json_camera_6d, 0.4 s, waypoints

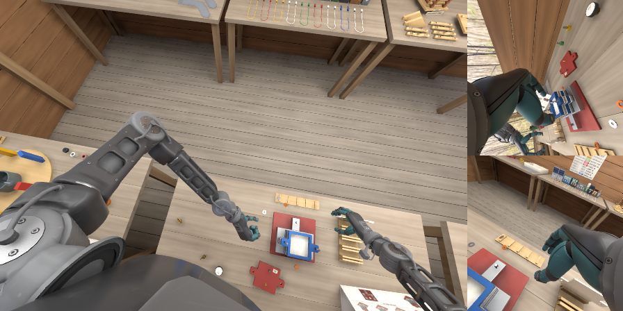R 461 296 751, -26 33 91, 4 -93 35, 50, tips 15 13 125, 21 78 126, 4 78 125, -12 80 122. L 100 311 719, 76 16 63, -8 -94 34, 29, tips 15 -17 124, 15 -77 125, 7 -44 74, -10 -40 66. Base. Camera 995, 0 -33 -94
{"right": {"position": [0.461, 0.296, 0.751], "rotation": [-0.964, -0.132, -0.232, 0.042, -0.934, 0.354], "gripper": 0.050, "thumb": [0.015, 0.013, 0.125], "index": [0.021, 0.078, 0.126], "middle": [0.004, 0.078, 0.125], "ring": [-0.012, 0.080, 0.122]}, "left": {"position": [0.100, 0.311, 0.719], "rotation": [-0.646, 0.308, 0.698, -0.082, -0.938, 0.338], "gripper": 0.029, "thumb": [0.015, -0.017, 0.124], "index": [0.015, -0.077, 0.125], "middle": [0.007, -0.044, 0.074], "ring": [-0.010, -0.040, 0.066]}, "base": [0.000, 0.000, 0.000]}

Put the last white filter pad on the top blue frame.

{"right": {"position": [0.564, 0.301, 0.775], "rotation": [-0.986, -0.163, -0.043, 0.140, -0.932, 0.335], "gripper": 0.026, "thumb": [0.015, 0.025, 0.124], "index": [0.021, 0.066, 0.125], "middle": [0.004, 0.067, 0.125], "ring": [-0.012, 0.067, 0.122]}, "left": {"position": [0.100, 0.311, 0.719], "rotation": [-0.646, 0.308, 0.698, -0.082, -0.937, 0.338], "gripper": 0.029, "thumb": [0.015, -0.017, 0.124], "index": [0.015, -0.077, 0.125], "middle": [0.007, -0.044, 0.074], "ring": [-0.010, -0.040, 0.065]}, "base": [0.000, 0.000, 0.000]}
